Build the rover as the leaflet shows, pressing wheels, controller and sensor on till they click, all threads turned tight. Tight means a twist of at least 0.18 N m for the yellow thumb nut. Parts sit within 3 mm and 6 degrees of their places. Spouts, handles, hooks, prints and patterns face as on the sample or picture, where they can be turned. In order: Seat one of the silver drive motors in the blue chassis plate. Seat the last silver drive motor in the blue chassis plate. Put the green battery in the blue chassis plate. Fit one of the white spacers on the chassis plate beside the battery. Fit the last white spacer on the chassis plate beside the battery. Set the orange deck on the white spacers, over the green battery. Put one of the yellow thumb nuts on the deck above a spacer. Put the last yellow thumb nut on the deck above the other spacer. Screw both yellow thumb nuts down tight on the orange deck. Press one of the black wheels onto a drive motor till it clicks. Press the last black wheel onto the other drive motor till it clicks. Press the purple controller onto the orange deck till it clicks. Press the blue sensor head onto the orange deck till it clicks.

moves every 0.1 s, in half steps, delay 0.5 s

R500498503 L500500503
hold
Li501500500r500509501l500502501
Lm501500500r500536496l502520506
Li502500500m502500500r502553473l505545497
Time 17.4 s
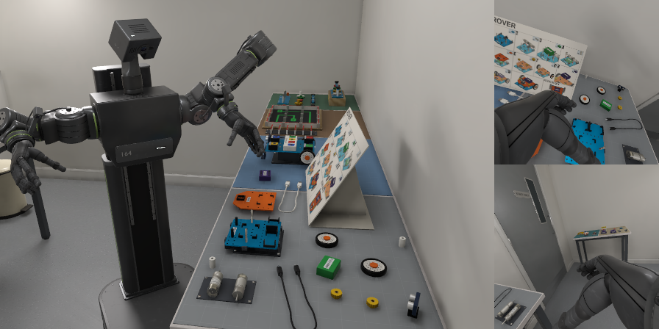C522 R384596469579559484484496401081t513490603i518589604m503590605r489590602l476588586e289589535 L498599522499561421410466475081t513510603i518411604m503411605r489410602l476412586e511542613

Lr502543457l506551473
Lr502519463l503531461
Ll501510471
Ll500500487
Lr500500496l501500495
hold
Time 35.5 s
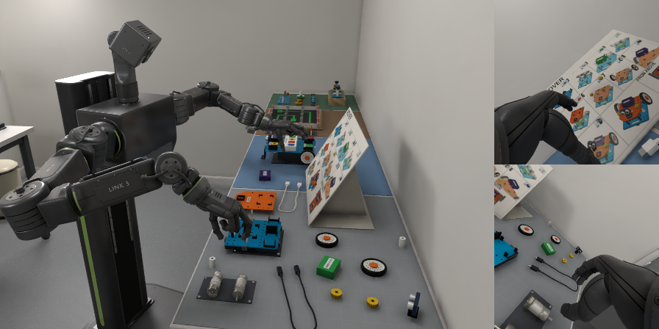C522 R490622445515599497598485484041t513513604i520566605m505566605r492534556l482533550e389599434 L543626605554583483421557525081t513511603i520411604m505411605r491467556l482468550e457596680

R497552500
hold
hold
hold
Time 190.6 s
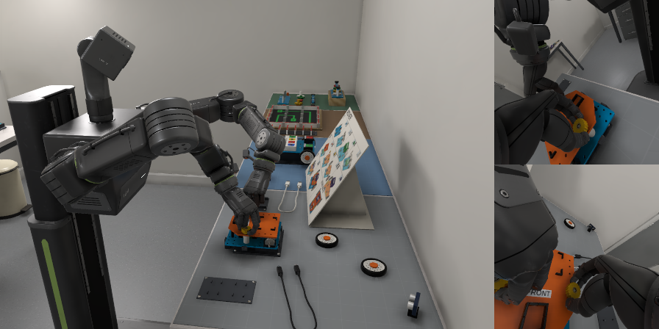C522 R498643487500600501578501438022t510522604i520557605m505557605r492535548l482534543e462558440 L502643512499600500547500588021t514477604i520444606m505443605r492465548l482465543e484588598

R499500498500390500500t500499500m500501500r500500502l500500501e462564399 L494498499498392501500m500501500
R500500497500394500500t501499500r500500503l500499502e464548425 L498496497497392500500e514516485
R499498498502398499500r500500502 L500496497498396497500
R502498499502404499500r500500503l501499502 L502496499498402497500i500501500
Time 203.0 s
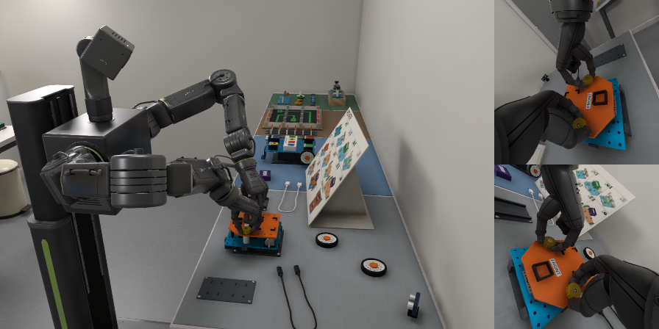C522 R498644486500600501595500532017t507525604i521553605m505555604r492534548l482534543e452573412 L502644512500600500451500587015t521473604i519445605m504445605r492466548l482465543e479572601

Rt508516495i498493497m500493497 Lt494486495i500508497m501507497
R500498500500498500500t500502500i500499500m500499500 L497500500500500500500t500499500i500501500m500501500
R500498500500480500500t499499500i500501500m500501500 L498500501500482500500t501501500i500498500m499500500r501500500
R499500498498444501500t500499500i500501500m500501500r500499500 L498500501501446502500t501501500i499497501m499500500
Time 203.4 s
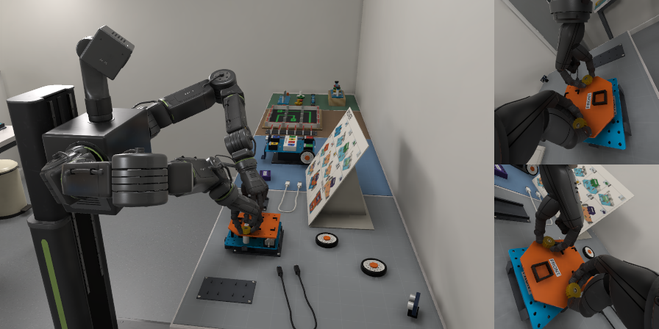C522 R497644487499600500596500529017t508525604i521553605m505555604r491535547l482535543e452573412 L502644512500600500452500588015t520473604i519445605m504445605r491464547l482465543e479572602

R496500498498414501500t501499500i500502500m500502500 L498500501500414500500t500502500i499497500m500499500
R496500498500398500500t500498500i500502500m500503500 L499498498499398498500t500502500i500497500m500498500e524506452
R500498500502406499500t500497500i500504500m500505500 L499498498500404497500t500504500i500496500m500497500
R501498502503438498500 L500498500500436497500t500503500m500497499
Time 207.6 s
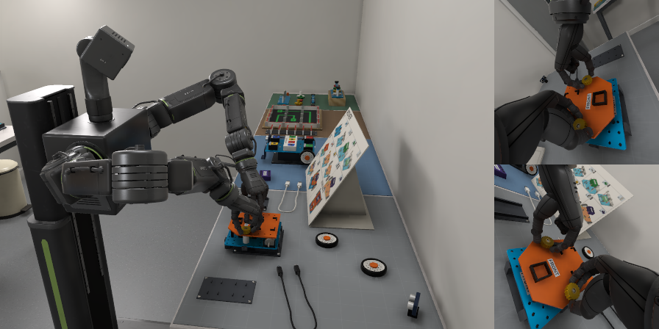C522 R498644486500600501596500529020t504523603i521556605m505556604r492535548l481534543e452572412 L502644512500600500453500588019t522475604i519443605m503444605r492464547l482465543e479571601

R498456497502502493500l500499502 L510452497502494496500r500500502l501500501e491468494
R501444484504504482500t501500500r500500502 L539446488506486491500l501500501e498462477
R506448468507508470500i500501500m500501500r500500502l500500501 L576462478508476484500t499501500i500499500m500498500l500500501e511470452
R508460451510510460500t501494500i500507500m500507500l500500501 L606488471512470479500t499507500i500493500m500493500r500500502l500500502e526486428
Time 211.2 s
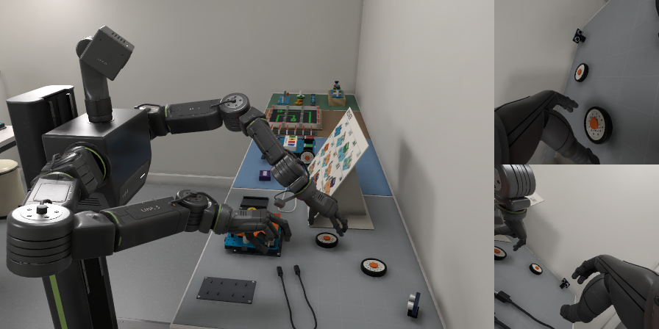C522 R514625442558582500582442500045t513511604i520568606m505568605r492534555l482533550e417587388 L554651497522593530417501556080t512507604i520414605m505414605r492466555l482467550e491584560

hold
Lt500495501i500501500m500503500
Lt500490501i500506500m500508500
Lt500487500i500510500m500512500
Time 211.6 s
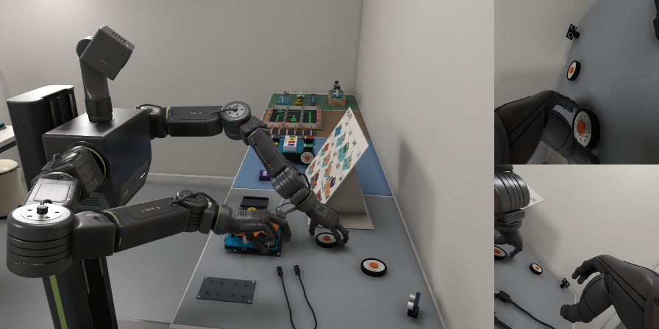C522 R513625442558582500582442500045t513511604i520568606m505568605r492534555l482533550e417587388 L554658496522593531417501556080t512507604i520414605m505414605r492466555l482467550e491589558

Lt500489500i500510500m500512500
Lt500496500i500510500m500505500
Lt500494500i499500500m500502500
Lt501481499i499504500m500507499r500500498l500500498
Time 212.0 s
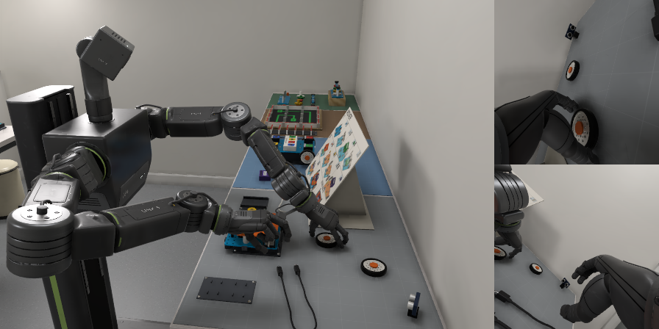C522 R514625442558582500582442500045t513511604i520568606m505568605r492534555l482533550e417587388 L554658495522593530417502556079t512506604i520415606m505415605r492466555l482467550e491590557

Lt502469496i499509500m500512498
Lt502469495i499514500m500515498r500500497l501500498
Lt502469494i499516499m500518497l501499498
Li499517499r500500498
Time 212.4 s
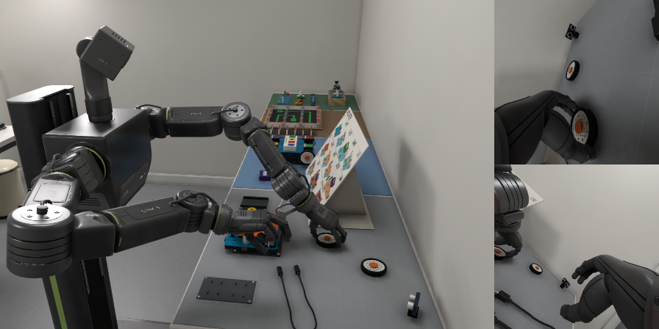C522 R514625442558582500582442500045t513511604i520568606m505568605r492534555l482533550e417587388 L554658495522593530417502556060t512498605i520425606m505425605r492466555l482467550e491590557

Lr500500498l500500498
Lr500500498l500500498
hold
Li498515499r500500498l500500498
L498486501496500501500
L497462502492502503500
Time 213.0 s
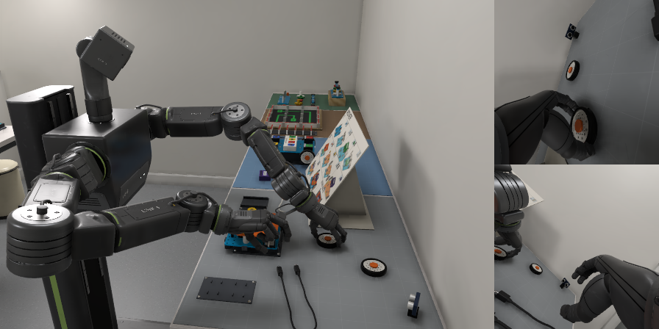C522 R514625442558582500582442500045t513511604i520568606m505568605r492534555l482533550e417587388 L554658495522593530417502556057t513494605i521424605m505425605r492466552l483466547e491590557

L494442502485502506500t501469494m500517497r499499498l500499499
L486438501473502510500
L478444494462502516500
L472450493457504520500e499490558
L470454490457504520500e496492555
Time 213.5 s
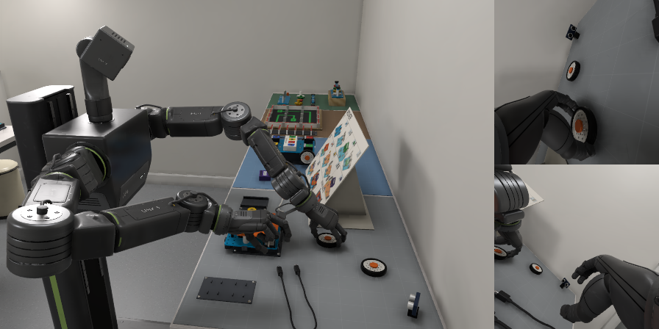C522 R514625442558582500582442500045t513511604i520568606m505568605r492534555l482533550e417587388 L554657495522593529417502556057t513494605i520424605m505425605r492466549l482467544e491590558

L467456490458506521500
L465458486457506522500
L465460486459506526500
L462462486460506527500
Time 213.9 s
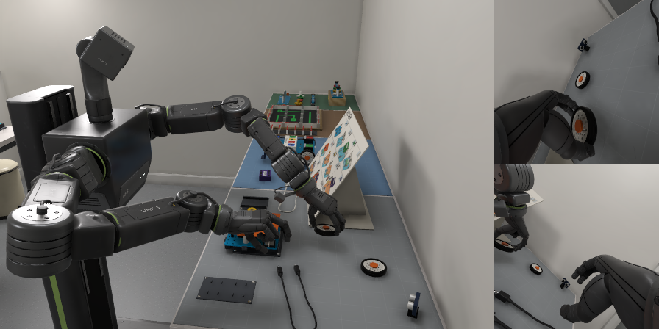C522 R513625442558582500582442500045t513511604i520568606m505568605r492534555l482533550e417587388 L552649494517597517418505556057t512494605i520424605m505425605r491465547l482466543e491586565

L465464486462506529500
L462466486463506530500
L464466485464506532500
L464466485465504534500
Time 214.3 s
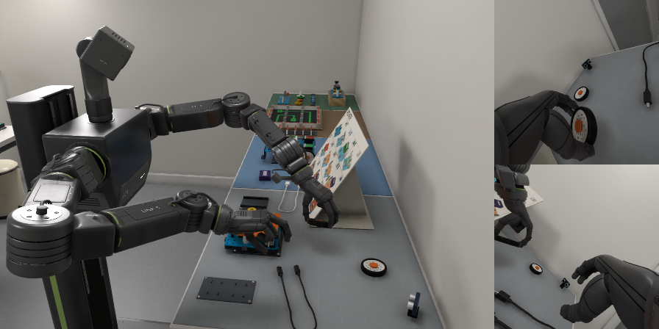C522 R514625442558582500582442500045t513511604i520568606m505568605r492534555l482533550e417587388 L546640491503599488419509557057t512494605i520424605m505425605r491465547l482466543e491585574

L464466485465504534500
L464468485466504535500
L462468483469504536500e499528506
L470474487474502529500
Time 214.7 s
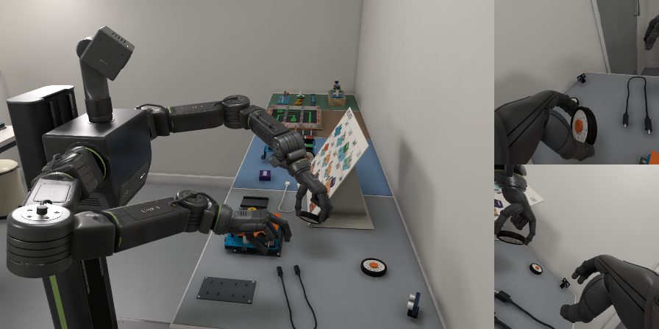C522 R514625442558582500582442500045t513511604i520568606m505568605r492534555l482533550e417587388 L540635488488594469419508558057t512494605i520424605m505425605r491465547l482466543e490589581

hold
L490492497493500508500
hold
hold
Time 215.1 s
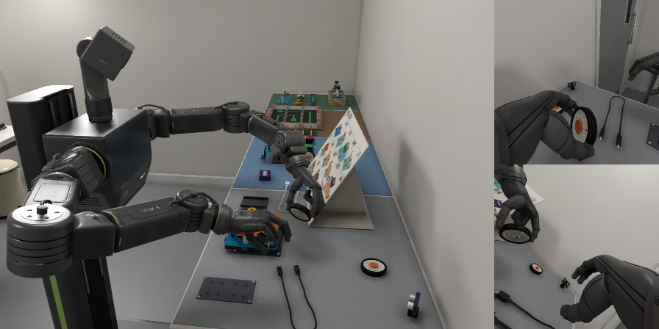C522 R514625442558582500582442500045t513511604i520568606m505568605r492534555l482533550e417587388 L532628484467580450419503559057t512494605i520424605m505425605r491465547l482466543e489594584

hold
B500500501
B497497510
B492492527
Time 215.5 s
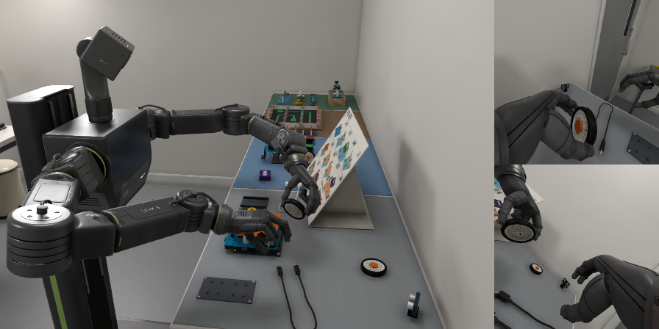C522 R514625442558582500582442500045t513511604i520568606m505568605r492534555l482533550e417587388 L529625482459572444419500559057t512494605i520424605m505425605r491465547l482466543e489597585

L497498502 B487486544
B484482556
B482481560
B483482557
B487485547
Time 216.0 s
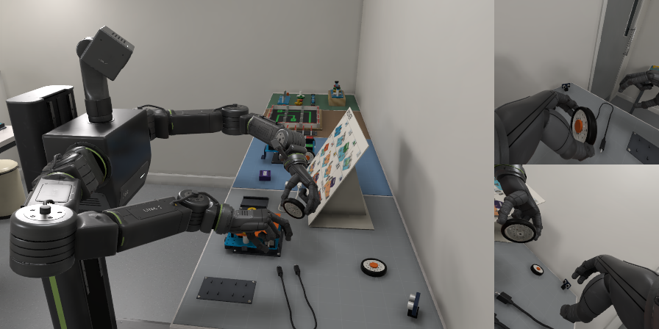C522 R515625444557582501582443502045t513511604i520568606m505568605r492534555l482533550e418587388 L529626484459571443418500558057t512494605i520424605m505425605r491465547l482466543e488597586

B492490531
B497495514
B501495513
B504489527
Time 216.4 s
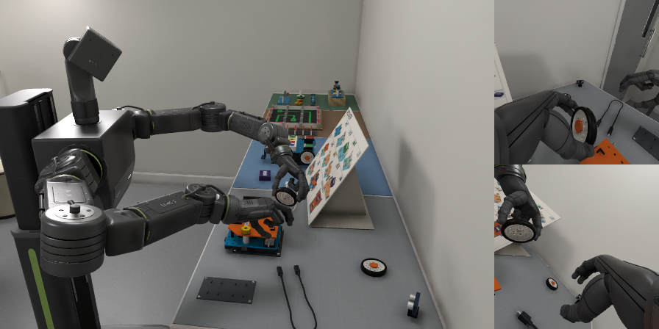C522 R516625459557582511580442515045t513511604i520568606m505568605r492534555l482533550e430587388 L524625501470571437410500543057t512494605i520424605m505425605r491465547l482466543e469597594

B506482545
B508477557
Lt503469494i498516500r500499499l500499499 B508475561
B507476556
